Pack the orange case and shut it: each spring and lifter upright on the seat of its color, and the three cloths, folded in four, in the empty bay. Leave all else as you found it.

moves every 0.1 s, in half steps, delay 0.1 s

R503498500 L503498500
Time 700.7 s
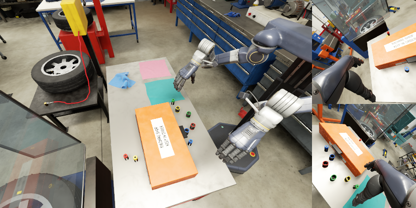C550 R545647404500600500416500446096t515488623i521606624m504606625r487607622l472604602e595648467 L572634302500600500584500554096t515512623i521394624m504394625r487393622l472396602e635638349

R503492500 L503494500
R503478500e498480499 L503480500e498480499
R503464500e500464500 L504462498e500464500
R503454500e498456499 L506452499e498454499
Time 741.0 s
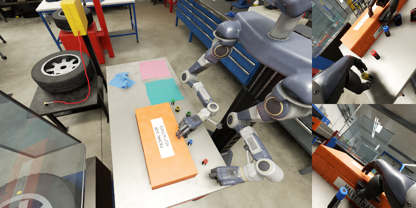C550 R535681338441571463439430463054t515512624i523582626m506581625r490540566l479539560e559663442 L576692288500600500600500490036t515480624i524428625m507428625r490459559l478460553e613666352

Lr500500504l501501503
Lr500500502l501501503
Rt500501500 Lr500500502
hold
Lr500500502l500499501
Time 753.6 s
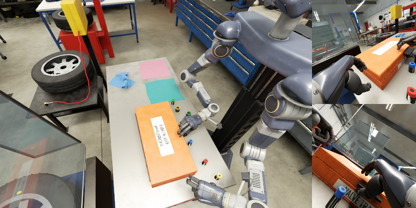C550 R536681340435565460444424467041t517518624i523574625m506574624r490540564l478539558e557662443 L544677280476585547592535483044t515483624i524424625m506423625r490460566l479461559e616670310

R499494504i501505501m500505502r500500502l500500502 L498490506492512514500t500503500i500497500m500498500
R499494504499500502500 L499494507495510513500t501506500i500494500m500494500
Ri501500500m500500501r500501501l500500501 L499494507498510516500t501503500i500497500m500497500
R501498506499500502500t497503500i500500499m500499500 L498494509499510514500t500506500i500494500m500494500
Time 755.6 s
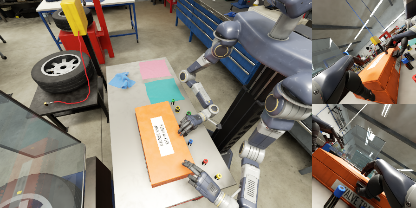C550 R536680341430558458450418470040t517517624i524572625m506573625r490540566l479539559e556661443 L538675289449567554548574453096t515511623i524395625m507395625r490460566l479461559e615670310

R502496504t499515498 L500516513
Rt497501501i501505501m500504502r500500502l500500502
Rt497499501i501507501l500500502 L500502503
hold
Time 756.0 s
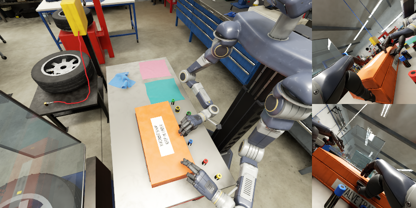C550 R536680341430557458451418471031t517521624i523566625m506568624r491540563l479539557e556661443 L538679291449567554547574452096t515512623i524395624m507394625r490460566l479461559e615670311

Rt497503500r499500501l500500501
Rt496505499l500500501
Rt496506499
Rt496507499
Rt496507499
Rt496508499
hold
Rt496509499
hold
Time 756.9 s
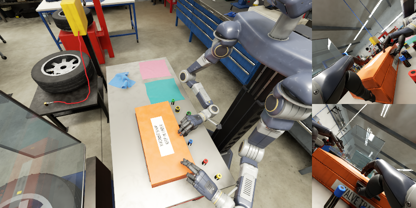C550 R537680341430557457451418471039t515518625i524573625m506573626r490540566l479539559e556661443 L538679291449567554547574452096t515512623i524395624m507394625r490460566l479461559e615670311

Rt496509498
Rt496509498
Rt496509498
Rt496509498
hold
Rt496509499
hold
hold
Rt497510498
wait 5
Rt497507499i500499500m500498499
R501496506t499505500i500498500m500497499 L501500506
Rt501513498i499494499m500493498r500501498l500500498 L500502510
R501498506t502525493i499488497m500488496r500500497l501500497 L499502512
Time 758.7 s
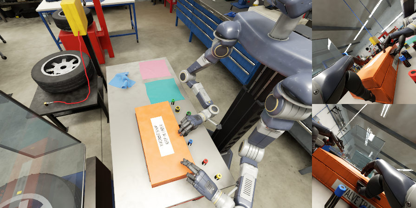C550 R537680341430557457451418471037t515520624i524572625m506572625r490540566l479539559e556661443 L538679291449567554547574452096t515512623i524395624m507394625r490460566l479461559e615670311

R503500505t502530491i498487497m499488496 L500502510
R503498505t502534487i499487496m499488495r500500497l501501497 L500502510
R503498505t502534486i499489496m499488495r500500497 L500504510
R503498505i499489496m500487494l500500498 L500502510
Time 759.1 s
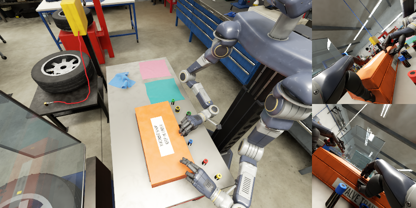C550 R537681341430557457451418471021t517527623i523563624m506565623r490540563l479539556e556661443 L537680293449567554547574452096t515512623i524395624m507394625r490460566l479461559e615670313

Rr500501497l500500498 L501502508
Rt502531487l500501498 L501502508
Rm499485494r500501497l500501498
hold
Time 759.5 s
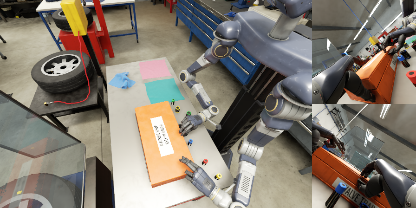C550 R537681342429555457452417472021t517529623i523564624m507566623r490541559l478540553e556661443 L537681295449567554547574452096t515512623i524395624m507394625r490460566l479461559e616670314

Rr500501498l500501498 L500498503
hold
hold
Rr500501499
Lt501500500
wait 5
Lt500499500
hold
hold
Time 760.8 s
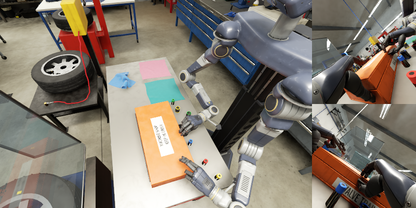C550 R537681342429555457453417472021t517529623i523564624m506566623r490543556l478542551e556661443 L537681295449567554547574452096t515512623i524395624m507394625r490460566l479461559e616670314

Lt501499500
hold
Lt501497500
Lt501496501
hold
Lt501497501
Lt501497501
hold
Rt501530488i498487496m499485493
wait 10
L501500506
L501502508t501498500
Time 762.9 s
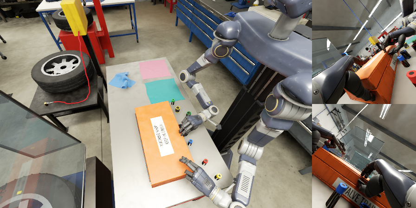C550 R537681341429555457453417472021t517529623i522564624m505566623r490543556l478542551e556661443 L537681295449567553547574452096t515510623i524395624m507394625r490460566l479461559e616670314

R502496504 L500502510
L500502510
R502494504 L499502512
L499504512
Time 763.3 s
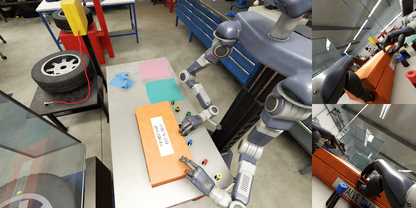C550 R537681341429555457453417472021t516529623i522564624m505565623r490543556l478542551e556661443 L537681295449568553547574452096t514510623i524395624m507394625r490460566l479461559e616671314

R503492502 L497504513t503497501
L497506513t504497501
R502494501
R503504500t502526489i499485494m500483492 L499506512
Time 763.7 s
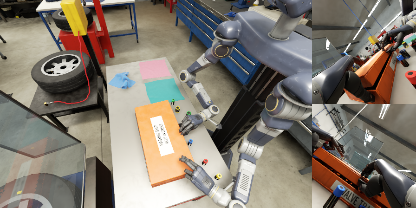C550 R537680342428555457453416472019t516531622i522565624m505566623r490543556l478542551e556661443 L537682296449568553547573451096t514511622i524395624m507394625r490460566l479461559e616671315

Lt505497501
R504504498 L498504509504502501500
R504504498 L498504509
hold
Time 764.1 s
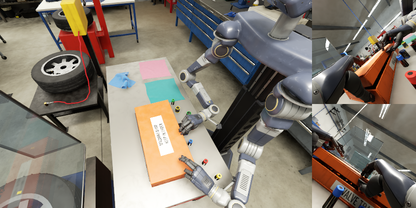C550 R537679342429555457452417472019t516531622i522564624m505566623r490543556l478542551e556661443 L537682296449568553547573451096t514511622i524395624m507394625r490460566l479461559e616671315

Lt506497501
hold
R505504497 L500504510
R505502497 Lt506497501
L500506510t507497501
R507500495 L499506512
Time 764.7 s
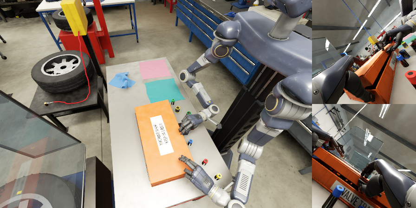C550 R537679342429555457452417472019t515530622i522564624m505565623r490543556l478542551e556661443 L537682296449568553547573451096t514511622i524395624m507394625r490460566l479461559e616671315

R507498495
L500506513
R505500494
R505500494 Lt508498501
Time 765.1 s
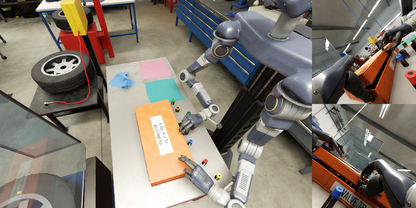C550 R537679342429556458452417472019t515530622i522564623m505565622r490543556l478542551e556661443 L537682297449568553547573451096t514511622i524395624m507394625r490460566l479461559e616671315

R508498493 L499508512
L499508512504500501500t509498501
R506500492t504528489i499487495m500486494 L500508513t510497501
R508500493
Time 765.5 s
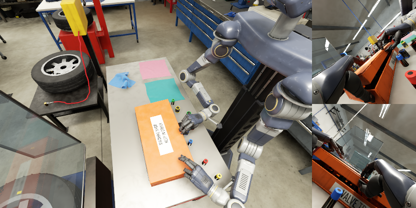C550 R537678342429556458452417472018t514530622i522563623m505564622r490543556l478542551e556661443 L536682297449568553547573451096t513512622i524395624m507394625r490460566l479461559e616671315

R508500493
hold
Rt506528489 Lr500500501
hold
Lr501500501
Lt509497501
Rt507529489m501487495 Lt508497501
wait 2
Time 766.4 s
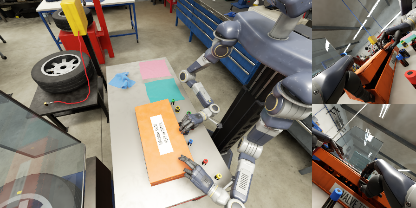C550 R537677342429556458452417472018t514530622i522563623m505564621r490543556l478542551e556661443 L536682297449568552547573451096t514512622i524395624m507394625r491460566l479461559e616671315

Lt507497501
Lr499500501
hold
Rt508529488i499488496 L501506508t506496501
L506502499
L511496489t506495501i499502501m500502500
R505502494 L516488477501496498500
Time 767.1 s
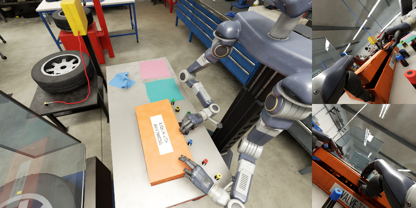C550 R537677342429556457452417472018t514530622i522563623m506564621r490543556l478542551e556661443 L537682296449568553547573451096t513510623i524395624m507394625r490460567l479461560e616671315

Rt507527490i499489496m499488496 L520482468498492496500t504496501i500503501m500503500r500500499
Rt507525491i500490496m499489496 L524476466496488492500t499500501
Rt507519494i500493498m499493498 L525474468495486491500t497500501i500502500m500503500
R502500497t506512497i500496499m499496499 L525474471495486491500t496501501
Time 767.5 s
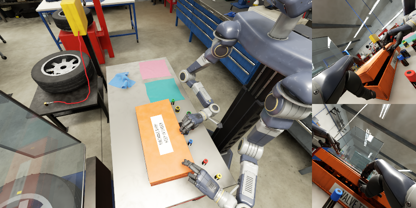C550 R537677342429556457452417472018t515530622i522563623m506564622r490543556l478542551e556661443 L540679290449570549552571452094t519506624i524398625m507397625r490460566l479461559e616670314

R501496498501500496500t503507499i500498500m500498500 L524478473493488492500t498498501i500499500m499500500e509500495
R501494498499500494500t500501500i500499500m500499500 L520480475493490492500t499493501i500500501m500502500r500500499l500500499
R500492497t499500500i500501500m501501500 L516482480495492493500t500499500i500502500m500501500r501500500l500499500
R501494498 L514486485497494495500t500491501i500508501m500506500r500500499l500500499
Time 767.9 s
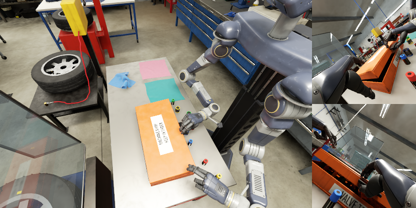C550 R537677342430557457451418472020t515528623i522563623m506563622r490543556l478542551e555661443 L545674284449576541560565454092t515505625i524397625m506398625r490460566l479461559e617671313

R502496501m500501500 L509492492498496496500t500481502i500512501m500511500r500500497l500500498
Rt501503499i500499500m500499500 L504496498498498499500t500474502i500511501m500514500l501500497
Rt501504499 Lt500508499i500493498m500497500r500500501l500500501
R502498501 Lt500518497
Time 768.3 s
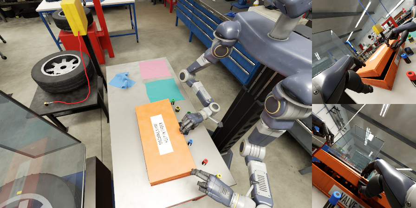C550 R537676341430557457450418472024t514525623i522564623m506564622r490543556l478542551e555661443 L547672281450578538564563455062t515487627i523412628m506409625r490460563l479461557e617670313

Rt502505499 Lm500490500r500500502l500500502
R500496503t502506499 L504498501t500508498i500498499m500497500r500500501l500500501
R498490506497502500500 L507496498498498499500
R497484508497504500500t501506498 L511494496497494495500i500500499
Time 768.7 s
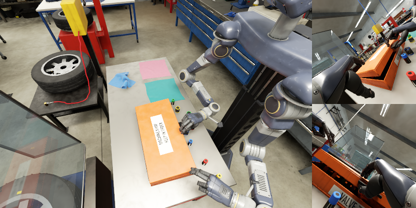C550 R537676341431558457450418472022t514526623i522563623m506563622r490543556l478542551e555661443 L547672281450578538564563455088t515504625i523401626m506401626r490460566l479461559e617670313

R495484506497504500500t501506498 L515494494495492493500t500491501i500501500m500504500r500500499l501500499
R495480503498502499500t500506498m500501500 L517492491493492492500t500498500i500501500m500502500r500500501l501500500
R495474503498500496500 L517492488493494492500t500493501i500504501m500503500r500499500
R493468502498500496500t498506499 L516492490495494491500t500483501i500510501m500509500r500499498l500499498
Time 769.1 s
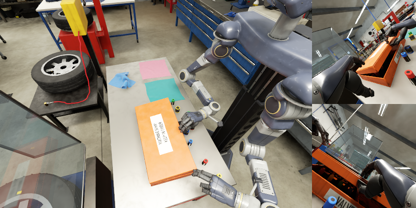C550 R535672342430557457449418475021t517527622i522563623m506563622r490543556l478542551e555661444 L550671279452581533569558456082t515500625i523402626m506404626r490460565l479461559e618671314

R492464501498500496500 L518492494495492491500t500499499i500503499m500503499r499500500l500500501
R489458501497502495500m500499500 L519492495493492492500t500502499i500501499m500503500r500500501l500500501
R484448500495502493500t498506498 L520492498493494492500i500497499m500501500
R478442498496502492500t498500501i501505502m500505503r500498510l501497508e516508500 L520494500495492491500t500490500i500505501m500509500r500500498l500500499
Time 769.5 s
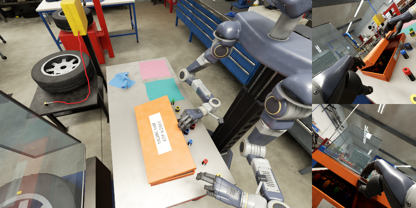C550 R533665342432559457446419476020t516528623i522563623m506564622r490543556l478542551e555661444 L553670277456586526575552458072t515495625i523408625m506408625r490460566l479461559e618671314

R474440497497502490500t498497502i501506502m500505504r500498506l501498505e522512494 L519494502495490491500t500500499i500503500m500502500r500501500l500501500
R467438497499504489500t499499501i501504501r500498508l501498507 L522494504494490488500t500498500i500504500m500502500l500501500
R461436495500504484500t500510498i500498499m500498499r500500502l500500502 L522496507494490485500i500502499r500500501l500500501
R455438493499504482500t501521494i499492498m499492497r500501499l500501499e517516455 L521496509494490485500i500499500m500501500
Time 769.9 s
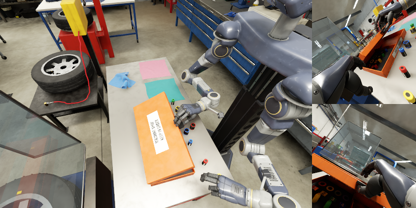C550 R528653341435563457439423479031t516522625i523568625m506568625r490540563l479539557e560663443 L558669276461590520581544461067t515494625i523411626m506413625r490460566l479462559e618671316

R451442492501502483500t502532489i499487496m499487494r500500497l501500497e477498449 L521496512494488488500t500489499i500503500m500506499r500499498l500499499
R447444489502502481500t502528490i499489497r500500497l501501497e441480446 L523498516495488486500t500500499m500503500r500499500l501500500
R443446488502504478500t503529486i499488496m500488495r500500497l501501498e422464444 L523498516494490485500t500498500i500504500m500502500
R441450487502504478500t503526487m500485493r500500497l500500498e417452448 L523498516494490485500t499500500i500504500m500501500r500500501
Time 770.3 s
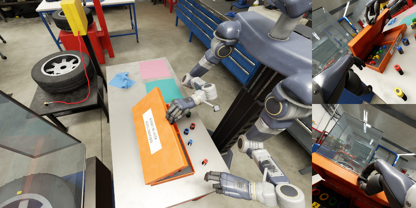C550 R517641338444572459428433480008t517537621i522556622m506563623r490540562l479539556e556663432 L563669278469594513588533467058t515488624i523414626m506417625r490460565l478461559e618671320

R440450486503502477500t503528486i499489496m499481492l500500498 L523500516495488486500t500492500i500502500m500503500l500500499
R437454484504502478500t502525488i498489496r500501497l500500498 L523502516495488486500t500498500i500502500m500502500l500499500
R432458483504504478500t502521491i499492498m499484494l500501498 L522504514495488486500t501494500i500504500m500503500
R432464483506504479500t502516494i499493498m500497500 L520506516495490486500t501484498i500510499m500509498r500500497l500500498
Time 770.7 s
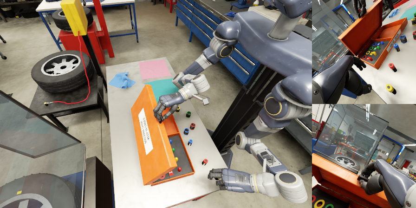C550 R503632335457582463417447480002t516539621i523556623m505556621r490541559l479540553e540652421 L568669281479598506594522474053t515486624i523417626m506419625r490459566l479461559e617671325

R434468484506504479500t501510497i500497499m501500501r499501498l500501499 L522510517497490485500t500498500i500504500m500503500r500501500l500501500
R438474485505504481500t501505499i500499500m500502502l500501499e461446475 L522514520498490486500t500492499i500505500m500505500r500500499l500500499
R441478484505502484500t500502499i500500501m500503501 L521516519498488486500t499506500i501500500m500499501r500500502l500500501
R447486487505502487500t501500500i500501500m500503501r500501499 L519518518497490488500t500501500i500501500
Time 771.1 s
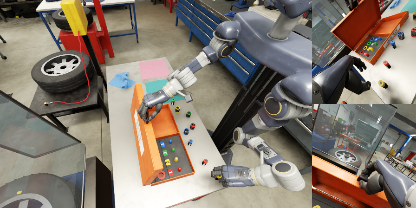C550 R488627331470590468409463480005t515538623i523557624m506558623r490542556l478541551e530641414 L572672284489599503598511481041t515479624i523423625m506424625r490460565l479461559e617671331

R455494490504504488500t501500501i500499500m500499500r500501501l500500501 L513516515499492489500t500504500i500501500m500500501r500500501
R463502492503502490500t501499501m500499500r500500502l501499502 L510512513497492490500t500499500m500501500
R472504493502502491500t500500501i501500501r500499503l501499503 L508510509498494493500t500493499i500503499m500504499r500500498l500500499
R482502496m500501501r500499503l501499503 L507506508t500498500i500501500m500502499r499500500l501500500
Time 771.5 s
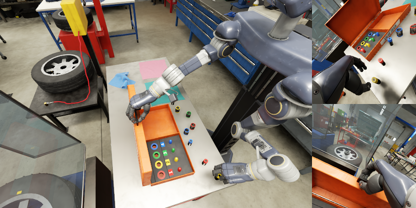C550 R478625329479593471406473481007t516536623i523558624m506559624r490543557l478541552e526633409 L576676287498600501599502489041t515481624i523425625m506424625r490460566l478461559e616670339

R494500501501500498500t499499500r500499503l500499503 Lt500502500m500501500r500500501
Rm500500501r500499503 Lt500504501m500499501r500500501
Rt500497500i500503500m500502500r500499503l500499502
Rt500496501i500504500m500503500r500499505l501499504
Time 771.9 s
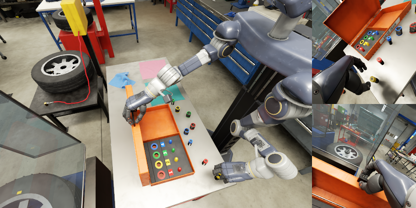C550 R476625328481594472405475481009t515535624i524558625m506559625r490541561l478540555e526632408 L576676288499600500599501490039t515480624i524426625m506426625r490460566l479461559e616669341

hold
R502500501r500500502l500500502
Rr500500501l500500501
hold
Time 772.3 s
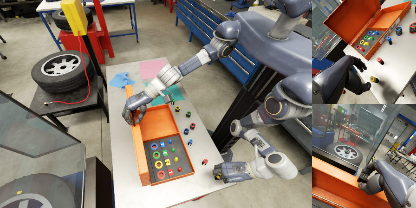C550 R476626328481594472405475481016t515531625i524562625m506562625r490540565l479539559e526632409 L576676288499600500599501490040t515481624i524426625m506426625r490460566l479461559e616669341

R502498501
R497498500
R494498501501500498500
R497498500
hold
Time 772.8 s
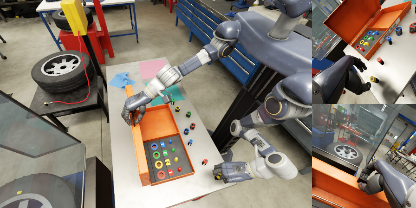C550 R475626328482594473405476481016t515531625i524562625m506562625r490540566l479539560e525631408 L576676288499600500599501490040t515481624i524426625m506426625r490460566l479461559e616669341

Rt500498500i500502500m500502500
R499498502t500496500i500504500m500504500
R493498499
R490498500501500498500
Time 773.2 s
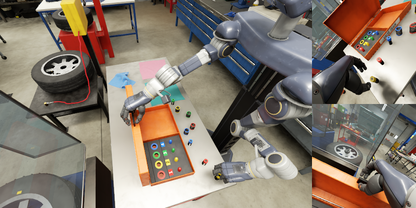C550 R474626328482595473405476481021t515529625i524565625m506565625r490540566l479539560e525631408 L576676288499600500599501490040t515481624i524426625m506426625r490460566l479461559e616669341

R491496498
R491498498500500497500
R491500498500502497500t500501499
R490498500501502498500
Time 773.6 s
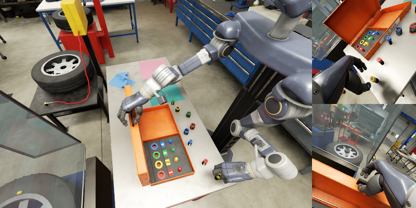C550 R472625327484595473404478481025t515527625i524566625m506566625r490540566l479539560e525629407 L576676288499600500599501490040t515481624i524426625m506426625r490460566l479461559e616669341

R490498500501500498500
R491500498501500496500
R491500498
R491500498501500498500
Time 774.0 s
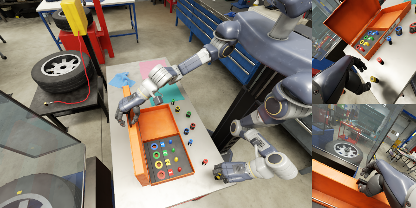C550 R469626326486596475404481481024t515527624i524566625m506566625r490540566l479539560e524627406 L576676288499600500599501490040t515481624i524426625m506426625r490460566l479461559e616669341

R491500498501500498500
R490500500500500497500
R490500500500500497500
R490500500502502497500
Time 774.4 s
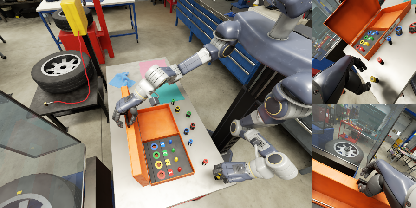C550 R467626326488596475403483481024t515527624i524566625m506566625r490540566l479539560e524626405 L576676288499600500599501490040t515481624i524426625m506426625r490460566l479461559e616669341

R491500498
R491502498501500498500
R491500498500500497500
R491500498501500496500
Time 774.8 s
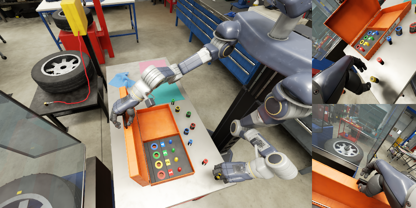C550 R465627325490597477403485481024t515527624i524566625m506566625r490540566l479539560e524624403 L576676288499600500599501490040t515481624i524426625m506426625r490460566l479461559e616669341

R491502498
R492502501501500498500
R492500501501500498500
R490500500500500497500
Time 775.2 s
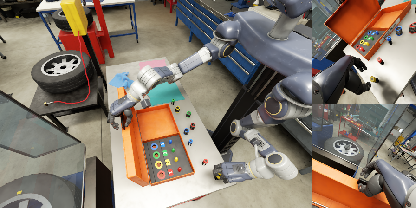C550 R462627324492597477403488481024t515527624i524566625m506566625r490540566l479539560e523622402 L576676288499600500599501490040t515481624i524426625m506426625r490460566l479461559e616669341

R491502498501502496500
R491502498
R491502498500500497500
R493500499500500497500
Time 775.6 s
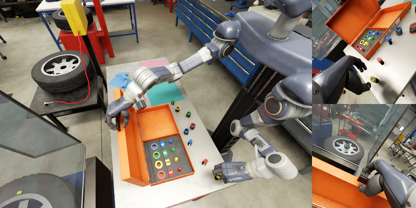C550 R460628324494597478402490482024t515527624i524567625m506566625r490540566l479539560e523620400 L576676288499600500599501490040t515481624i524426625m506426625r490460566l479461559e616669341

R492500501501500498500
R490502500502500497500
R490504500
R491502498500500497500
